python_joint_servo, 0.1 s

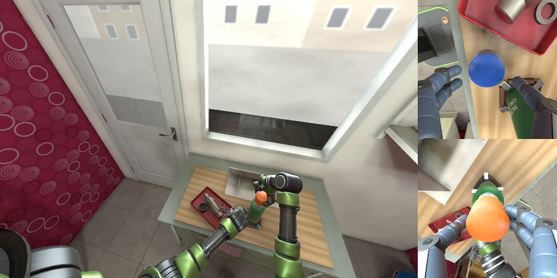R joints 8 4 115 25 -88 144, 518 -235 287, 0 -1 -100, -83 -56 1, 52, tips 0 -35 146, 12 34 146, -12 34 147. L joints -46 10 75 -22 -50 -143, 450 -122 95, 0 0 -100, 95 -33 0, 79, tips 0 48 146, 12 -48 147, -12 -47 147. Torso joints 827. Base. Camera 117 5 1021, 75 6 -66, 8 -100 0
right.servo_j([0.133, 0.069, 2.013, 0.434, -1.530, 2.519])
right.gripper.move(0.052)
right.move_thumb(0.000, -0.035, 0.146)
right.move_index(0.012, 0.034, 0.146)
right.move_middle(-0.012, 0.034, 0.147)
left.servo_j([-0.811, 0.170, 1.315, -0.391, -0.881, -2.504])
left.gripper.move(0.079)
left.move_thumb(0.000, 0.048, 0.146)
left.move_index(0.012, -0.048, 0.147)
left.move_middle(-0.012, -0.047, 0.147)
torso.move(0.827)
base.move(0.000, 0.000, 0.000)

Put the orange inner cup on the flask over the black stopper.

right.servo_j([0.135, 0.061, 2.004, 0.437, -1.511, 2.508])
right.gripper.move(0.037)
right.move_thumb(0.000, -0.021, 0.143)
right.move_index(0.012, 0.022, 0.144)
right.move_middle(-0.012, 0.023, 0.145)
left.move_index(0.012, -0.048, 0.146)
left.move_middle(-0.012, -0.047, 0.146)
